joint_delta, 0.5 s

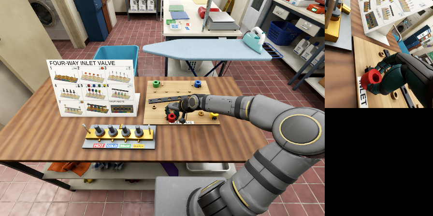R joints 63 34 75 124 -16 16 -32, 459 113 905, 4 4 -100, 69 72 5, 36, tips 13 15 105, 20 63 106, 5 63 105. Torso joints 512. Base. Camera 17 159 1481, 65 1 -76, 1 -100 0

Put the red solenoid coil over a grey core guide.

R503564613429495666408485t501510498i500495499m500493499 B500500500
